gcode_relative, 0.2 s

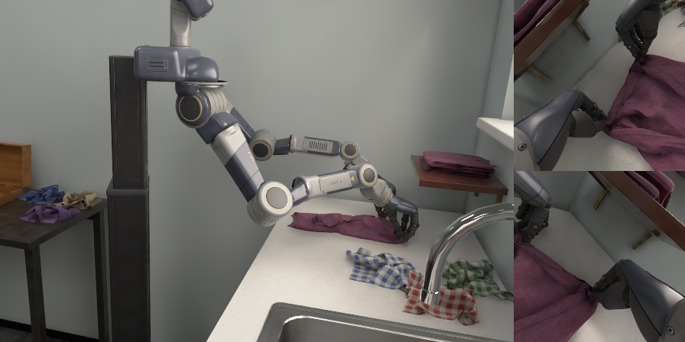R 679 -219 946, 22 0 -97, 97 -1 22, 0, tips 15 42 124, 22 48 125, 3 48 126, -12 47 121, -28 49 109. L 706 -33 938, 11 -9 -99, -76 63 -14, 0, tips 14 -39 126, 22 -52 126, 5 -53 126, -13 -47 122, -28 -49 110. Base. Camera 12 -1367 1442, 18 95 -25, 98 -18 5

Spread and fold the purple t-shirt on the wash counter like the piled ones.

T1 G91 G1 X2.3 Y-3.9 Z3.5 A0.1 B-0.5 C3.0 S0.0
